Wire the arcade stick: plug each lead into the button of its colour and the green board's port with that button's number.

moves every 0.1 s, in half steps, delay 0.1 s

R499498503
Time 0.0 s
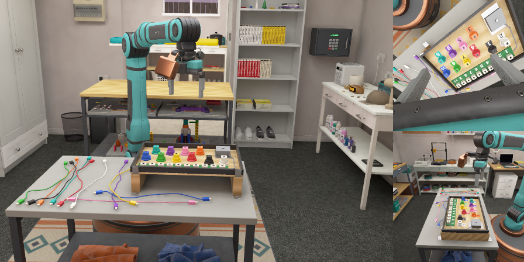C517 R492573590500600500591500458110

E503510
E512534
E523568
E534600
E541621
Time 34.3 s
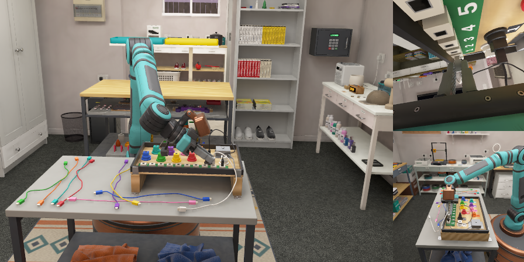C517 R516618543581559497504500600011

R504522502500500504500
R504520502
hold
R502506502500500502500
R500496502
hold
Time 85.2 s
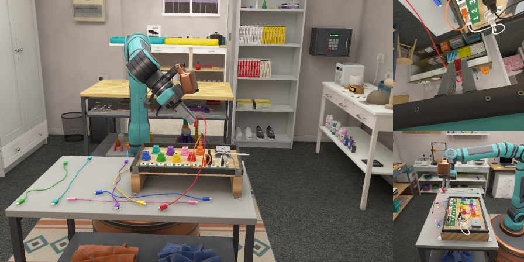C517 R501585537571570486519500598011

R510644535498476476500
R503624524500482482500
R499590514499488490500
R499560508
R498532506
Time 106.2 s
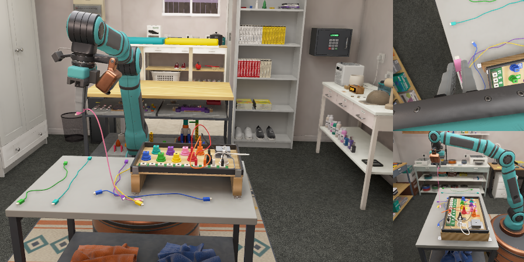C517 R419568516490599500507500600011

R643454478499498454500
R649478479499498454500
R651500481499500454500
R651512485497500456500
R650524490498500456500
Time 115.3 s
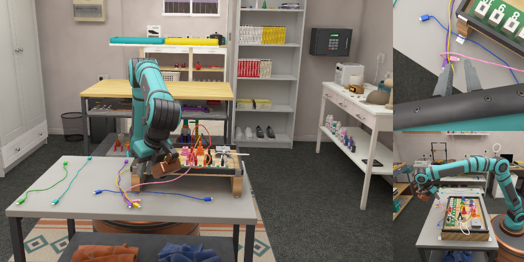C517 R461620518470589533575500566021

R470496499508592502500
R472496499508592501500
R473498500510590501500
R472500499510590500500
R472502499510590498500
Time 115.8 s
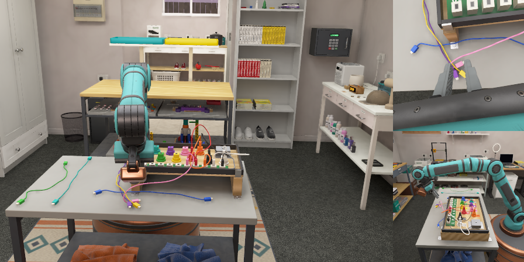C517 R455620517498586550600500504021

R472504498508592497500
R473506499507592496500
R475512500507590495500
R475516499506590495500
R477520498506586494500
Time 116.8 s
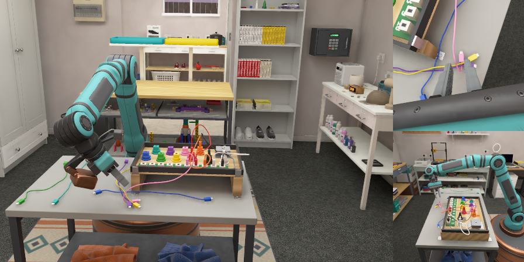C517 R447627516553580527545500411021

R497514501
R497506501
hold
hold
hold
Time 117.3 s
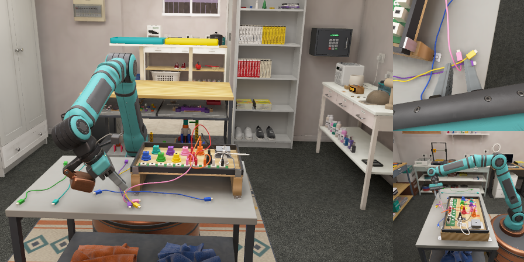C517 R447630516556580522536500407021

R498508506500500500506
R497522507
R496538509
R497548507
R498544506
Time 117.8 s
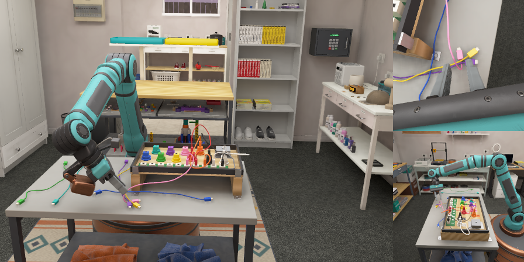C517 R446634516556580522536500407027

R498534506
R499518504
hold
hold
hold
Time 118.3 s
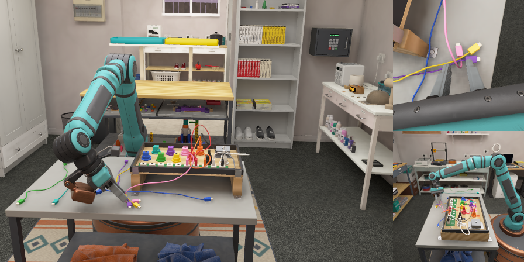C517 R446640517556580522536500407027

R499498502500500500472
hold
hold
hold
hold
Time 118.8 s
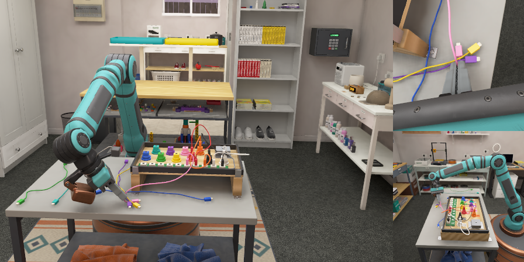C517 R446640517556580522536500407001

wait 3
R497490501497500501500
R496480500496500505500
R490462498496500509500
R485446499495500513500
R480434497494500515500
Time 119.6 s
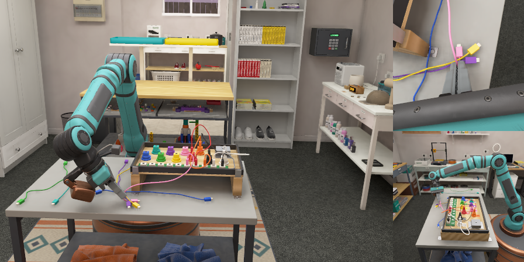C517 R446638516555581521536500407001

R474428494494500517500
R473426492493500519500
R469428490493500519500
R471436491494500517500
R476450495495500513500
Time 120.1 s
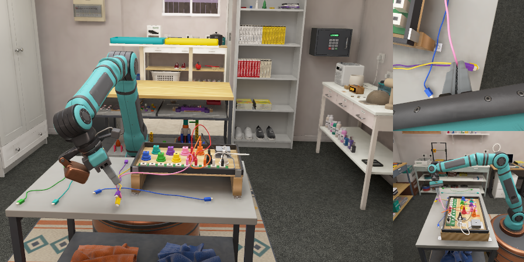C517 R441625515545588517536500407001

R484466496
hold
R496490500497500501500
hold
hold
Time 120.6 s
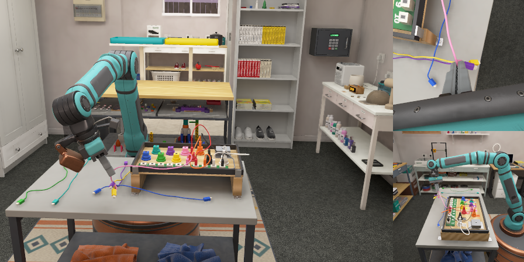C517 R438619514540590515536500407001

hold
hold
hold
hold
hold
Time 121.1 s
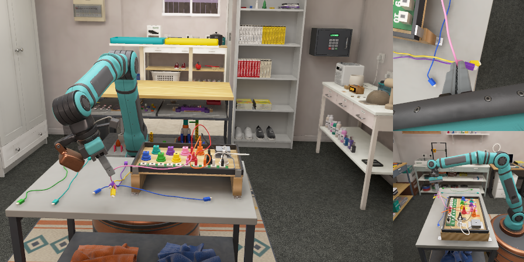C517 R438618514540591515536500407001

hold
R499504504495504513500
R499512504490506526500
R500520506486510542500
R500524506483512551500
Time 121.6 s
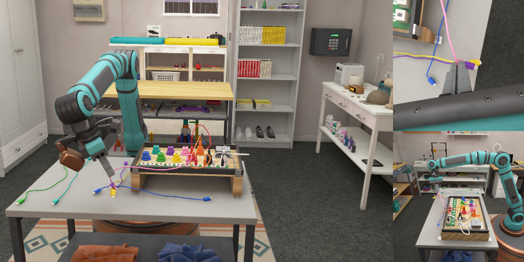C517 R438619514535593513534500406001

R498528506481514559500
R496526507481514563500
R496524507480514565500
R496524507481514565500
R496520507483514566500
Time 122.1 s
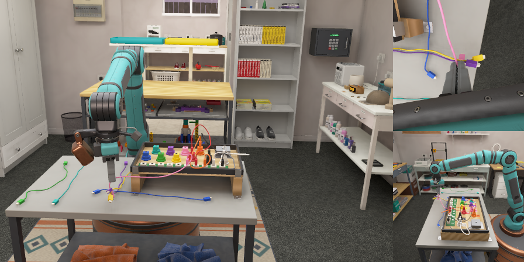C517 R438625514503600501527501404001

R497518505486514567500
R497516505487514569500
R497512505489514567500
R499508506490512555500
R499502504494510539500
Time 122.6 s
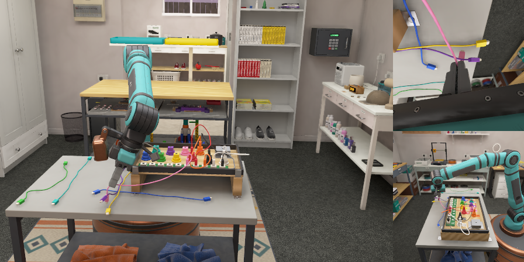C517 R437629515458591493517500401001

R499498504495506523500
hold
R498496504500500504500
hold
hold
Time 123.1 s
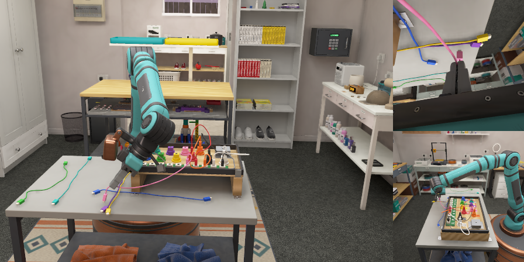C517 R437630516439579492512500401001

R500498502
hold
hold
hold
R510482501500504500500
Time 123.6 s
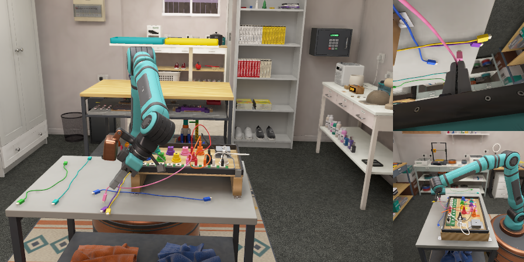C517 R437630516439579493512500401001

R520470500500510502500
R542462499500514504500
R561468498500518504500
R572480498500516506500
R580496497500514508500
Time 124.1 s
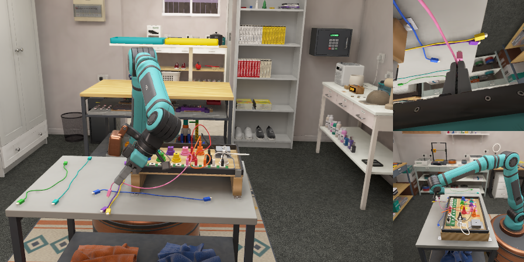C517 R442626515437578496506500400001

R580514499500512508500
R578530497500510506500
R574540498
R570548499500504504500
R566550500
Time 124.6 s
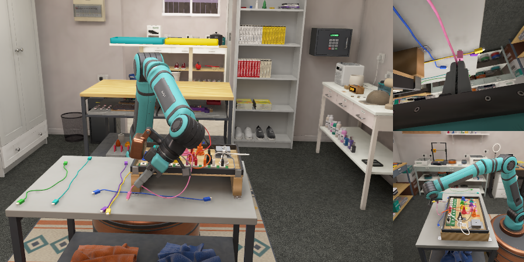C517 R458629514434575501498500400001

R562554500500502502500
R548546501
R534534501500502500520
hold
R510506504
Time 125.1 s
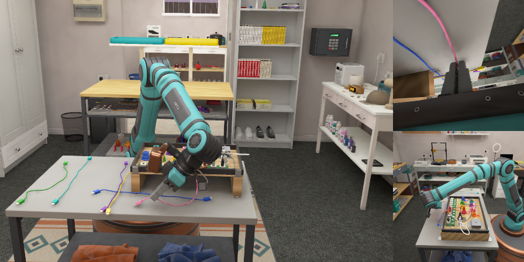C517 R469639514433574502497500400014

hold
hold
R498490502
R498480502
R498466502
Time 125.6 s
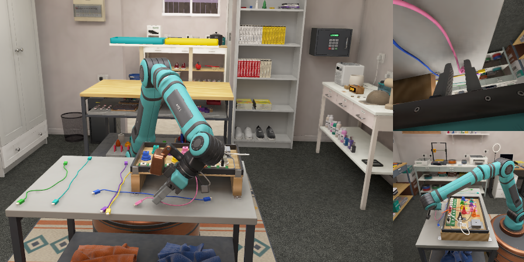C517 R470640514433574502496500400021

R500458502
R500464502
hold
hold
hold
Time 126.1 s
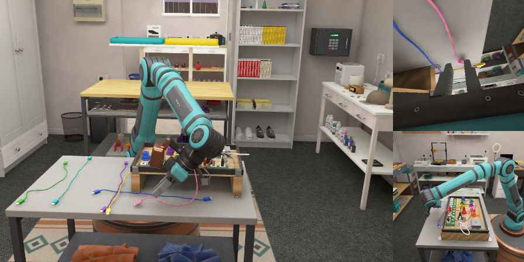C517 R470634514433574502496500400021

hold
R498488502500492496500
R498478502500482494500
R498472502500468488500
R500470504500454484500
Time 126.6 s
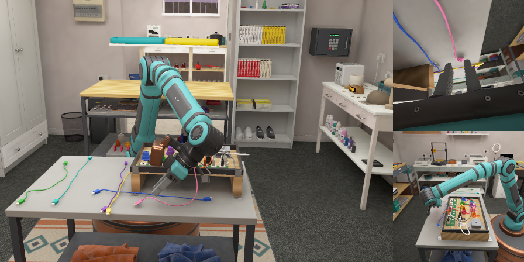C517 R470632514434575499501500400021

R500472504503440478500
R500472504506430477500
R498472502509422475500
R499472502512420474500
R499472502512418475500
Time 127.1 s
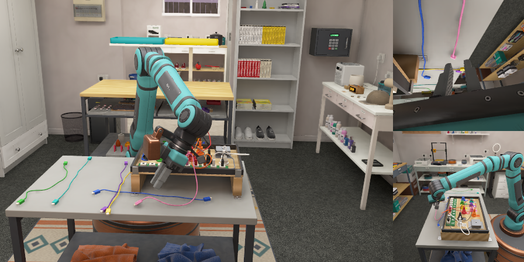C517 R470628514451584478543501410021

R499474502515418476500
R499474502518418478500
R499474502520418480500
R499476501522418483500
R498476501522418486500
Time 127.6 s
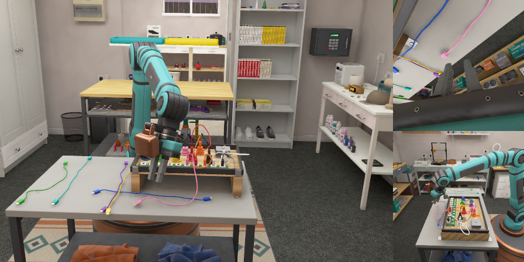C517 R470623514480593470584501446021

R499476503525418491500
R499478503527418493500
R499478502528418496500
R496478503528418499500
R498478502528418502500
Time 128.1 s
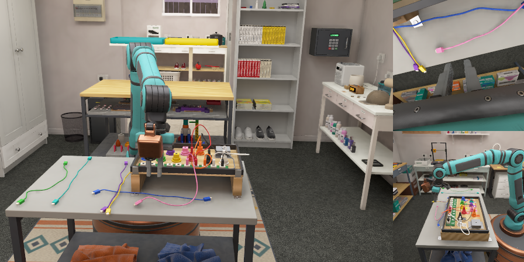C517 R470619514499598482600501499021

R498478502528418505500
R497478504527418508500
R495478503526418511500
R492480503525418514500
R489484503523418517500
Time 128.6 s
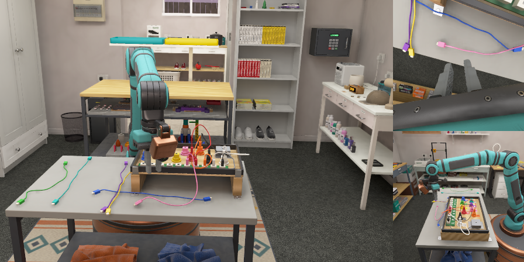C517 R469616514499600501585501552021

R488494504521418519500
R486502504518418521500
R487512504516418523500
R488516504513420525500
R489518504510424526500
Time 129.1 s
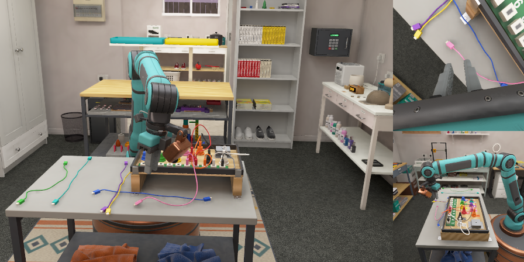C517 R467616514482598509544500590021

R489518505507428525500
R491518505503438522500
R493516504502450518500
R490516503499466512500
R492516502500480506500
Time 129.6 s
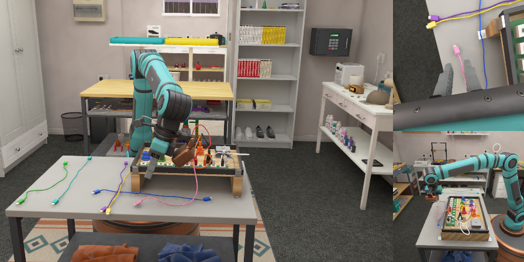C517 R465620515464593500501500600021

hold
hold
hold
hold
R488514501486496493503
R476530499473492487500
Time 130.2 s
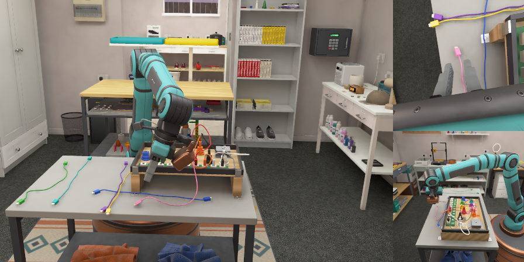C517 R465622515463593498495500600021

R464550498463490478500
R460564498460488474500
R468574498458496477500
R482574498459502483500
R492558501469506489500
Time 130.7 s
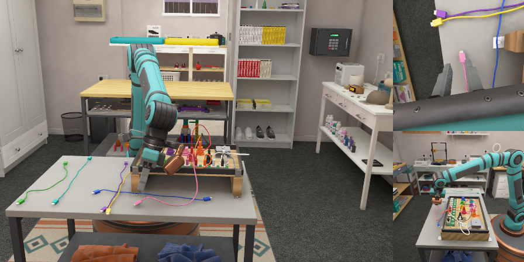C517 R459632514475594477491522597024

R498542502
R498522502
hold
hold
hold
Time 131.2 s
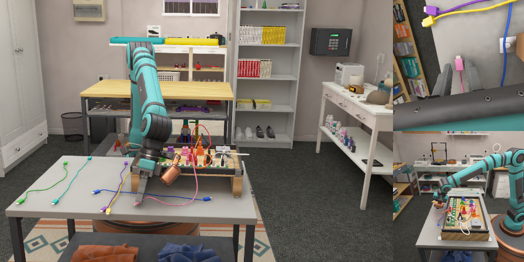C517 R458641513479591465495535594024

R500498502500500500476
hold
hold
hold
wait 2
R506476508506498500500
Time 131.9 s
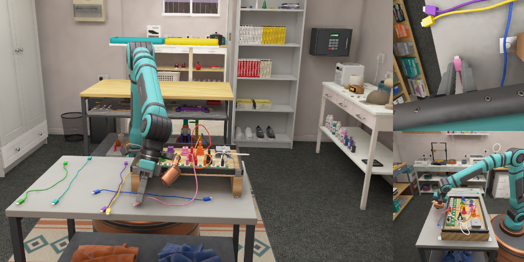C517 R458641513479591465495535594012

R511454513514496499500
R523426521520494493500
R534408528523494487500
R553392542525496478500
R573382555526496470500
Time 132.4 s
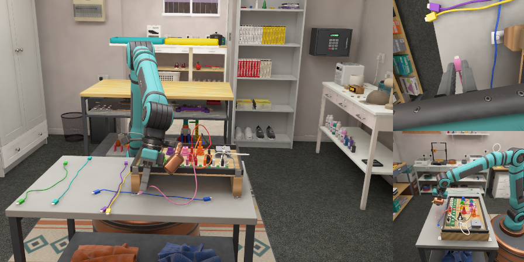C517 R462631516483595474493525597012

R588384568527496462500
R600392576527496455500
R608404584525496449500
R612414587525496447500
R610424599522494445500
